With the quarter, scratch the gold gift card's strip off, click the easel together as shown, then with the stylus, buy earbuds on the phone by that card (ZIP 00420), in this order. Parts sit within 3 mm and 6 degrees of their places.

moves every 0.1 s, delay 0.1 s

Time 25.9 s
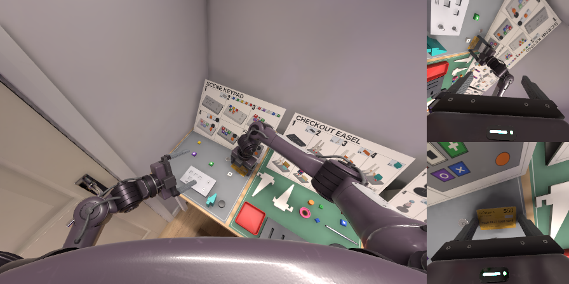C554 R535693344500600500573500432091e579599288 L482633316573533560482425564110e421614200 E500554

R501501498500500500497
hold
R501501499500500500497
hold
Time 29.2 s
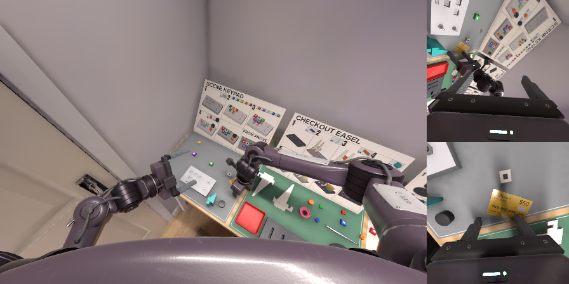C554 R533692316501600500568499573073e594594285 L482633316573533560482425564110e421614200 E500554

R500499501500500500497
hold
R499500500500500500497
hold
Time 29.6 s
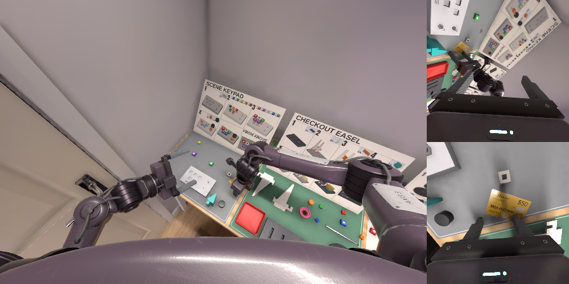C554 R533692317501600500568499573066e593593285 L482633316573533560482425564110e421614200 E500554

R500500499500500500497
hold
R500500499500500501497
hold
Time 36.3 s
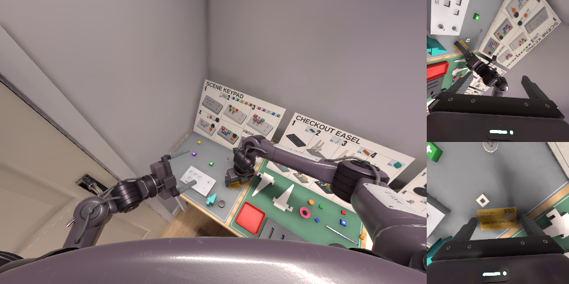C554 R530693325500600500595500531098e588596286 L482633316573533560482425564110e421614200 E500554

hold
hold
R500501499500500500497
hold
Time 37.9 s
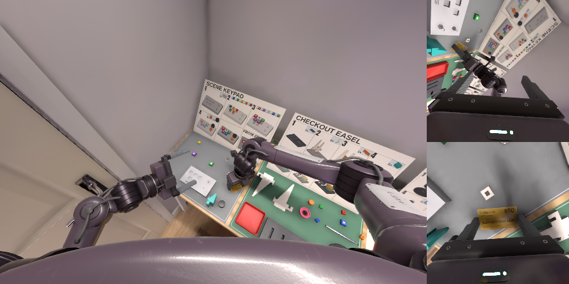C554 R530693322500600500589500546085e590595286 L482633316573533560482425564110e421614200 E500554

R501501487500484500500
R501501487500484500500
R502501487500485500500
R502501488500485500500
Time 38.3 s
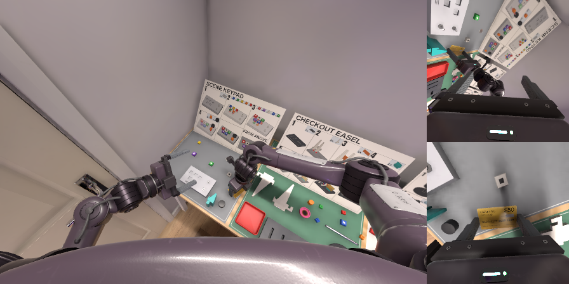C554 R531693317499600500575500566085e593594285 L482633316573533560482425564110e421614200 E500554

R501501487500485500500
R500501486500487500500
R498501485500490500500
R495501483500494500500
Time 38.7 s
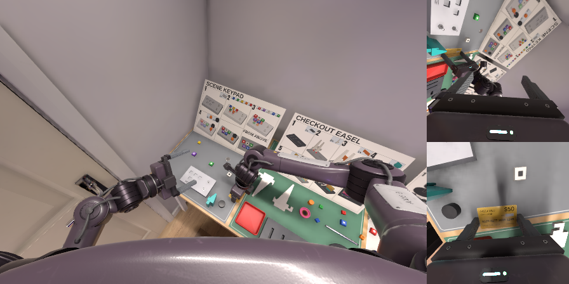C554 R531692312499600501559500581085e595593285 L482633316573533560482425564110e421614200 E500554

R492501481500497500500
R490501480
R490501482
R490501483
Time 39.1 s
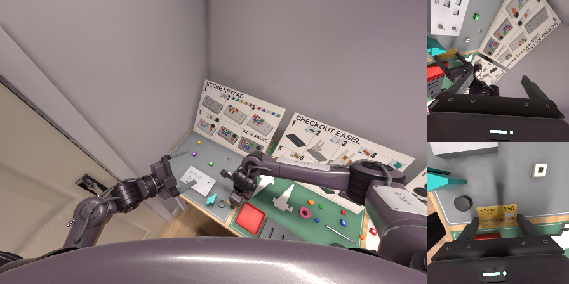C554 R528692305499600501554500584085e594594284 L482633316573533560482425564110e421614200 E500554

R490501482500499500500
R489501481
R490501483
R490502483500501500500
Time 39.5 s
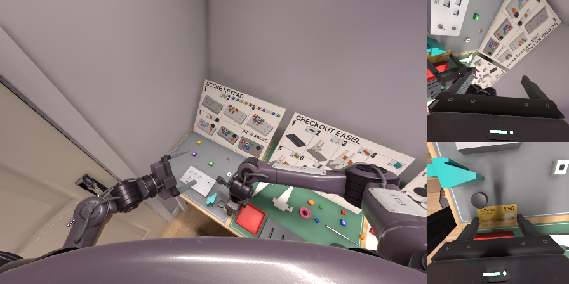C554 R524692298500600501553500585085e593596283 L482633316573533560482425564110e421614200 E500554

R491502486500504500497
R489502486499508501500
R490502489500511501500
R494502493500508501497
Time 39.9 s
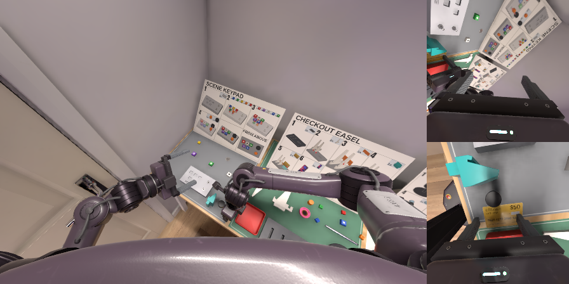C554 R520692292500600501558500581080e590599282 L482633316573533560482425564110e421614200 E500554

R500500500500500500500
R502500502500497500497
hold
R501499501500500500497
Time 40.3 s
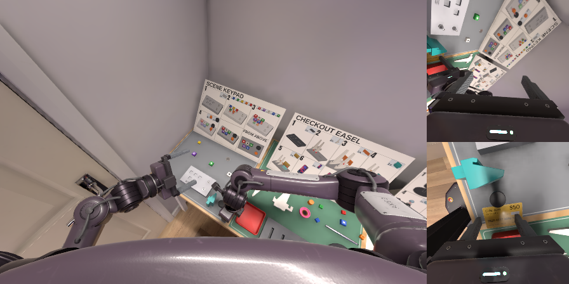C554 R519692291500600501561499579074e590599282 L482633316573533560482425564110e421614201 E500554

hold
R500500501501501500497
hold
R501500500500500500497
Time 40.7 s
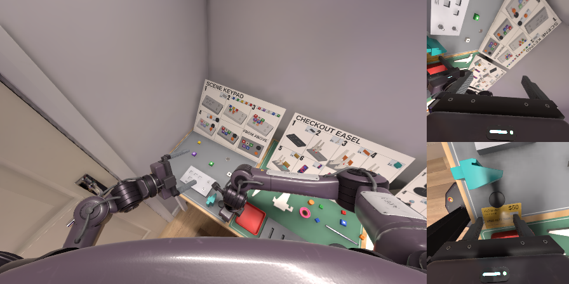C554 R519692291500600501561499579068e590599282 L482633316573533560482425564110e421614200 E500554

hold
R500500500500500500497
hold
R500499499500500501497
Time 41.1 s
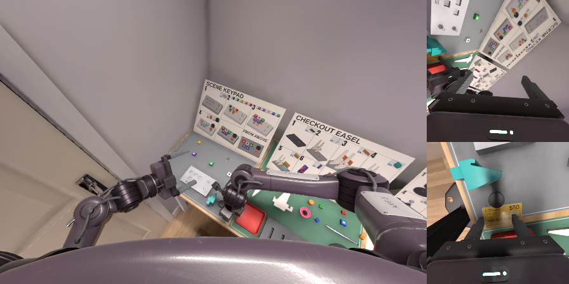C554 R520692291500600501561499579062e590599282 L482633316573533560482425564110e421614200 E500554

hold
R501500499500500500497
hold
R500500499501500500497
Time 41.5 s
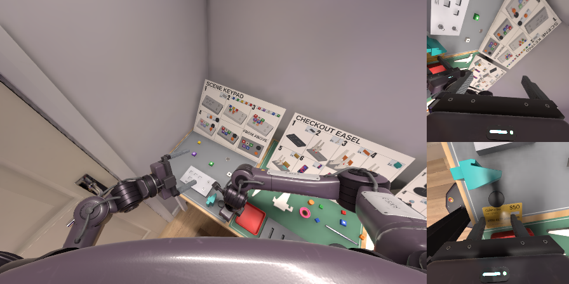C554 R520692291500600501561500579056e590599282 L482633316573533560482425564110e421614200 E500554

hold
R500500499500500500497
hold
R501500500500500500497
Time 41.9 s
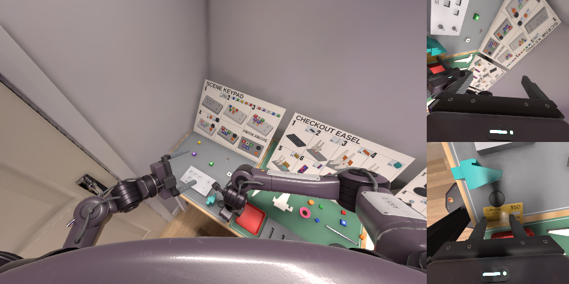C554 R519692291500600501561499579050e590599282 L482633316573533560482425564110e421614200 E500554

hold
R500500500500500500497
R500500499
R500500499501500500497
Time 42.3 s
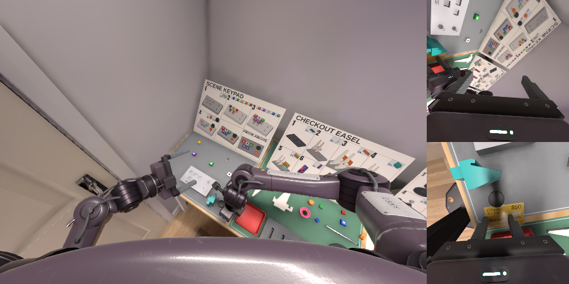C554 R520692292500600501561500579044e590599282 L482633316573533560482425564110e421614200 E500554

hold
R500500499500500500497
hold
R501500499500500500497
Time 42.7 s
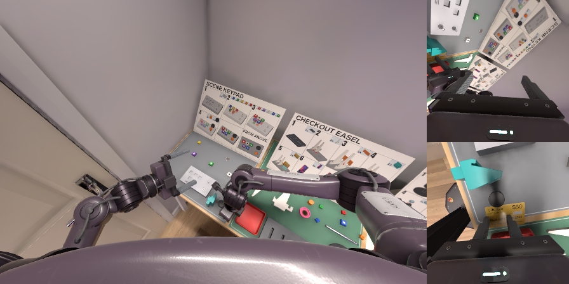C554 R519692291500600501561499579038e590599282 L482633316573533560482425564110e421614200 E500554

hold
R500500499500500500497
hold
R500500500501500500497
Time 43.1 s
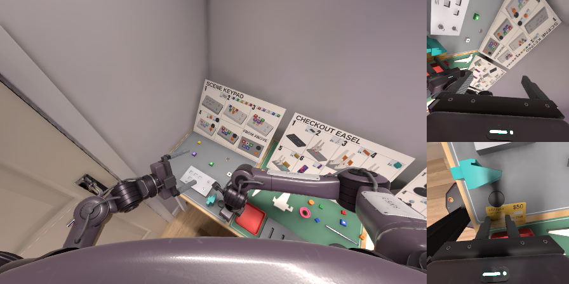C554 R520692291500600501561500579032e590599282 L482633316573533560482425564110e421614200 E500554

hold
R501500499500500500497
hold
R500500499500500500497
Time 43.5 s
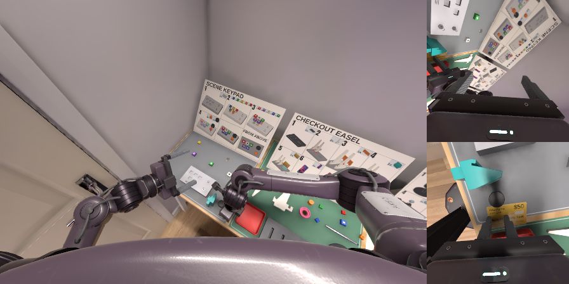C554 R519692291500600501561499579026e590599282 L482633316573533560482425564110e421614200 E500554

hold
R500500499500500500497
hold
R500500500500500500497
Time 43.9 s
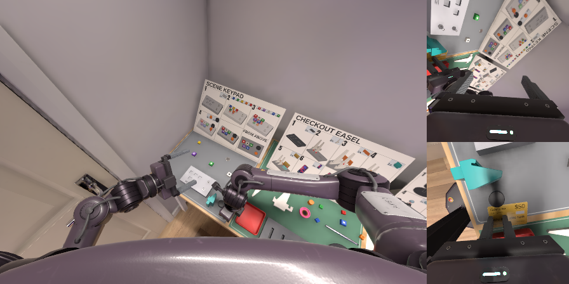C554 R519692291500600501561499579020e590599282 L482633316573533560482425564110e421614200 E500554

hold
R501500499501500500497
R501500499
R500500499500500500497
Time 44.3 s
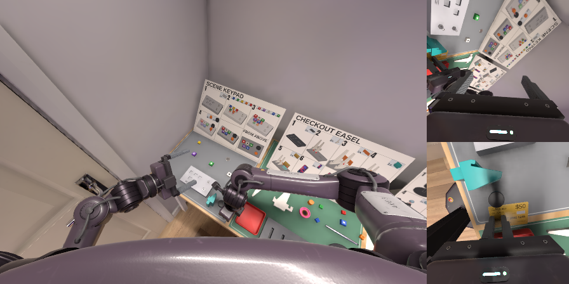C554 R519692292500600501561499579014e590599282 L482633316573533560482425564110e421614200 E500554

hold
R500500499500500500497
hold
R501500499500500500497
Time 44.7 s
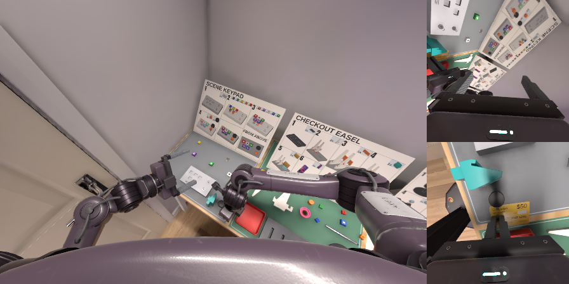C554 R519692291500600501561499579007e590599282 L482633316573533560482425564110e421614200 E500554

hold
hold
R500498500
R501494501500500500540
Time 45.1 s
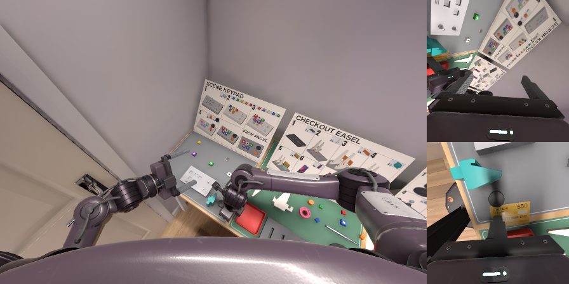C554 R520692291500600501561499579000e590599282 L482633316573533560482425564110e421614200 E500554

R502493504500499500540
R504495506500499500540
R504497508500499500540
R504498509500499500540
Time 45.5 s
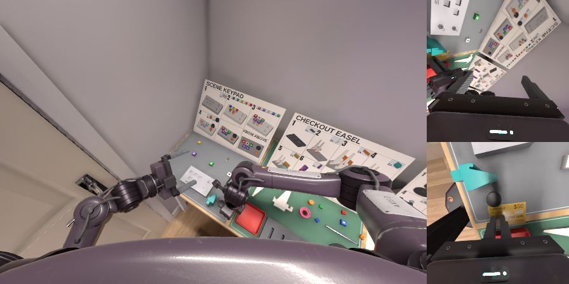C554 R520690293500600501561500580016e591598283 L482633316573533560482425564110e421614200 E500554

R504498509500499501540
R505498509500498501540
R504498507500499500538
hold
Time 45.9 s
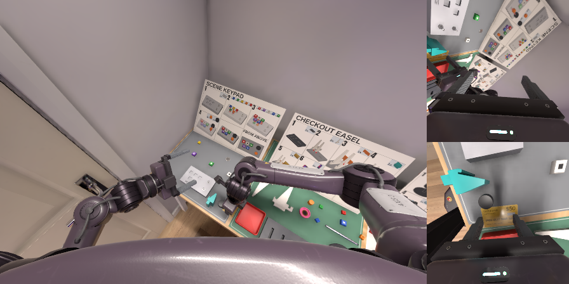C554 R522689298499600500559500581074e592596283 L482633316573533560482425564110e421614200 E500554

hold
hold
hold
hold
R500502499
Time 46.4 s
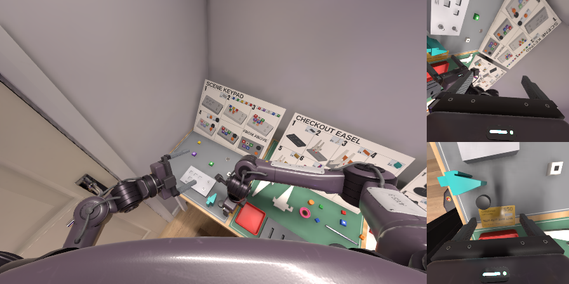C554 R523689298500600500559500581097e592596284 L482633316573533560482425564110e421614200 E500554

R500505499
R500507499
R500507499
R500505499
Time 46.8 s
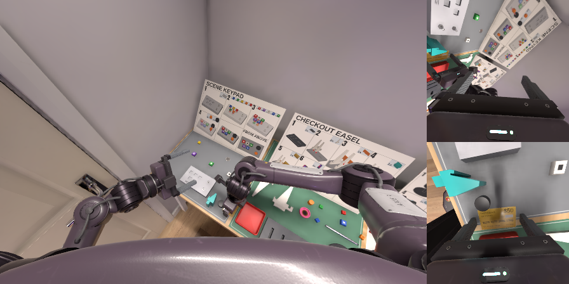C554 R522692298500600500559500581097e592597283 L482633316573533560482425564110e421614200 E500554

hold
R501500499500500500488
hold
hold
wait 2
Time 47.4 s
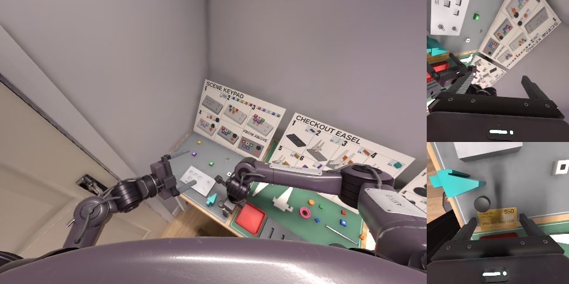C554 R522693298500600500559500581095e591597283 L482633316573533560482425564110e421614200 E500554

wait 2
R500500499500500500497
hold
R500500499501500500490
R500500499501500500490
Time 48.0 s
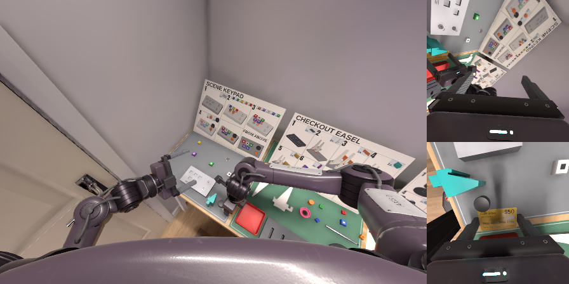C554 R522693298500600500559500581085e591597283 L482633316573533560482425564110e421614200 E500554

R498501496500499500500
R497501494500498500500
R499501495500499500509
hold
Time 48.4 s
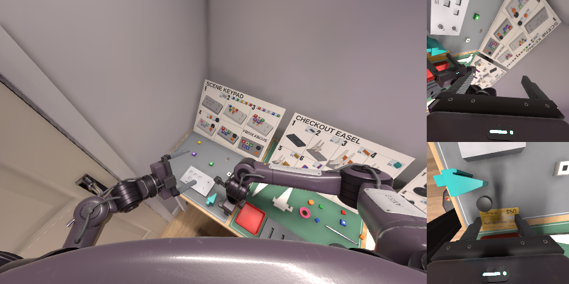C554 R522692297500600500558500582075e591597283 L482633316573533560482425564110e421614200 E500554

hold
R500499499
hold
hold
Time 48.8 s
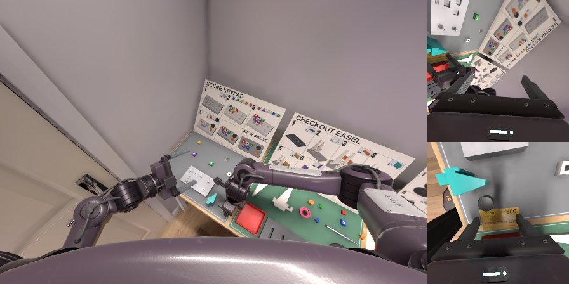C554 R522692297500600500557500582085e591597283 L482633316573533560482425564110e421614200 E500554

hold
hold
R501498500500500500508
R502497500
R504497500
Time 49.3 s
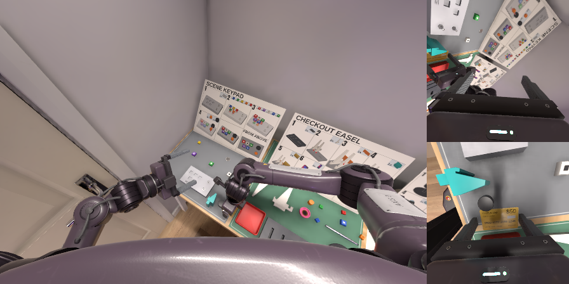C554 R522692297500600500557500582093e591597283 L482633316573533560482425564110e421614200 E500554

R504499500500501500500
R503500500
hold
R500503499
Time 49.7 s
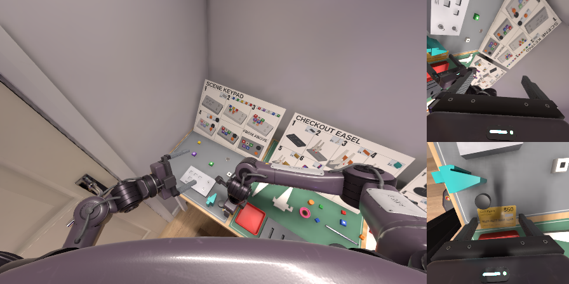C554 R523692298500600500558500581093e592597283 L482633316573533560482425564110e421614200 E500554

R500506499500500500494
R500504499
hold
hold
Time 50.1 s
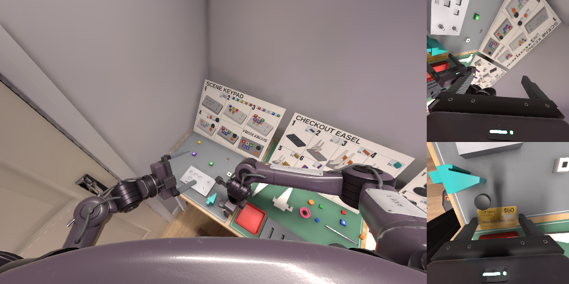C554 R523693298500600500558500581087e592597283 L482633316573533560482425564110e421614201 E500554

R500503498
R497503494500499500500
R494502490500498500500
R492503485500497500500
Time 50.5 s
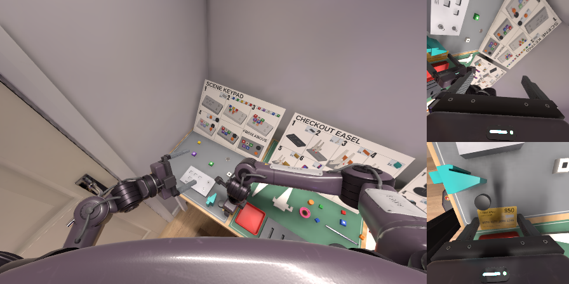C554 R522693297500600500558500582087e591597283 L482633316573533560482425564110e421614200 E500554

R492503485
R492502486500500500500
R492503487500503500500
R492502489500507500500
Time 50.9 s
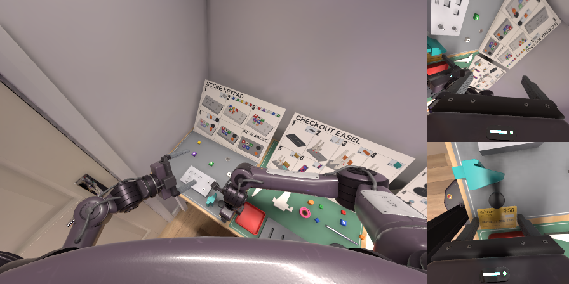C554 R519693292500600500557500583085e590599283 L482633316573533560482425564110e421614200 E500554

R489503487500511501500
R490503489500513500500
R492503491500514500500
R491503491500514501500
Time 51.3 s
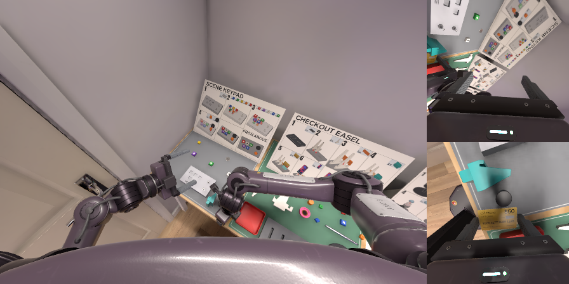C554 R516693288500600500569500572087e588601281 L482633316573533560482425564110e421614201 E500554

R491503491500514501500
R493502491500514500500
R493502492499513501500
R494502495499514501500
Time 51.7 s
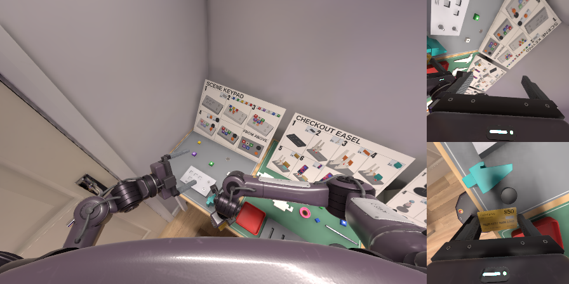C554 R513693285500600501583499556087e586605279 L482633316573533560482425564110e421614200 E500554

R495502496499514501500
R496502497500514501500
R496502497500514501500
R497502496499513501500
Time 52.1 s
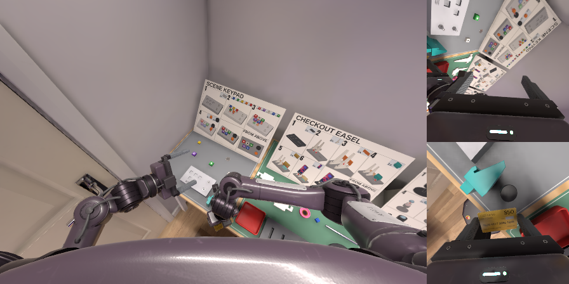C554 R510693284500600501593499537087e583607277 L482633316573533560482425564110e421614201 E500554

R497502497499513501500
R498502497500514501500
R498502498500514502500
R499502499500514502500
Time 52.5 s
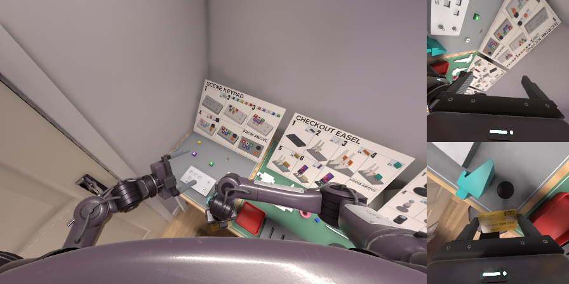C554 R509693283501600501599499517087e582609276 L482633316573533560482425564110e421614201 E500554

R500502499500514501500
R500502500500513501500
R500502500500512501500
R500502499500508501500
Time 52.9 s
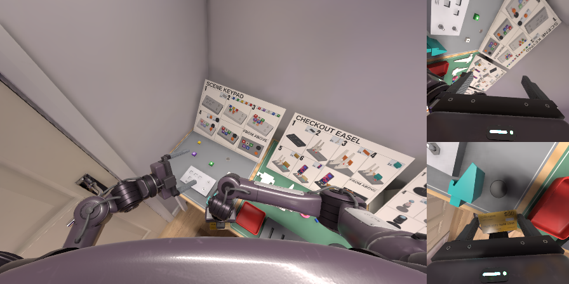C554 R508693283501600500600499497087e581611273 L482633316573533560482425564110e421614201 E500554

hold
hold
hold
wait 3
L494503480503500501460
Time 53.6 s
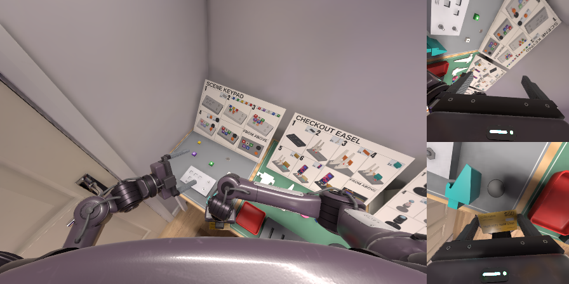C554 R508693283501600500600499492087e581611273 L482633316573533560482425564110e421614201 E500554

L488507460506500502460
L489510452509499502460
L492514454510499502460
L496519458510499502460e514469466
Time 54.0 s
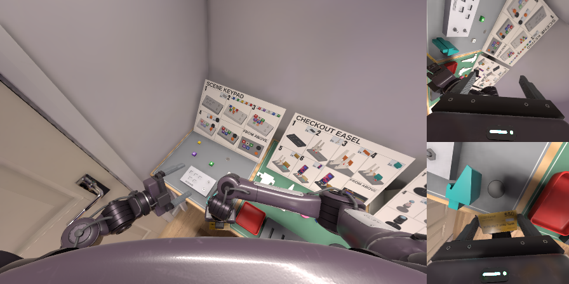C554 R508693283501600500600499492087e581611272 L479636305572531562483421559099e422603185 E500554

L500523459510499503460e514473474
L503526461511499503462
L505529463511499503500
L508532465511498503500
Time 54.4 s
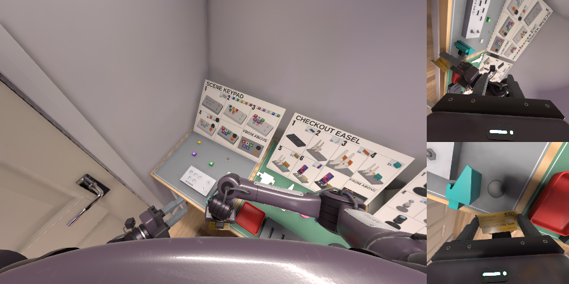C554 R508693283501600500600499492086e581611273 L477646285570522568486411544035e428591173 E500554

L511534468512498504500
L514535472512498505500
L516537477511498505500
L519539482511497504500
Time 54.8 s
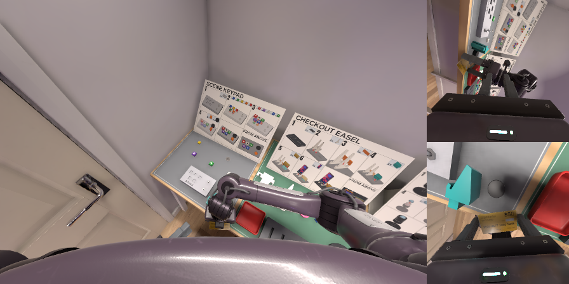C554 R508693283501600500600499492087e581611273 L482661271567514573490404527025e429591172 E500554

L521539487511497504500
L523539495510497504500
L525539502509498504500
L526538510508498504500
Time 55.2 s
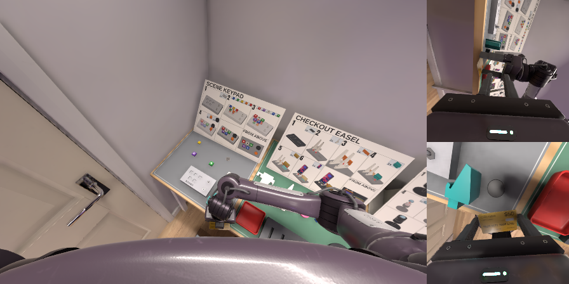C554 R508693283501600500600499492087e581611273 L491679265562505578495401510025e432603181 E500554

L525534514506498504500
L516520510503499503500
hold
hold
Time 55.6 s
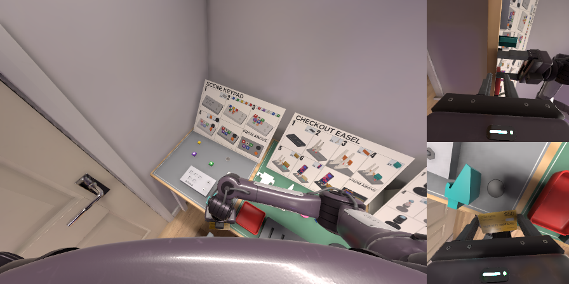C554 R508693283501600500600499492087e581611273 L500692270560500580500400499025e438615195 E500554

hold
hold
hold
hold
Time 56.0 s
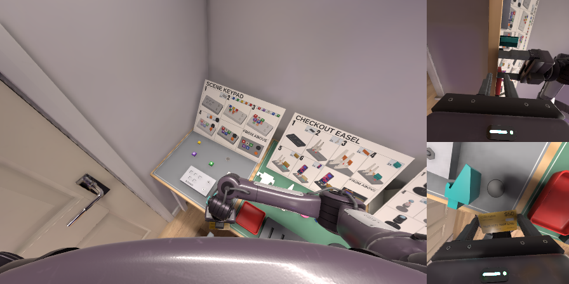C554 R508693283501600500600499492087e581611273 L500692270560500580501400500025e438615195 E500554

L506500507500500499500
L511501514
L512501515500501500500
L510500512
L509499511
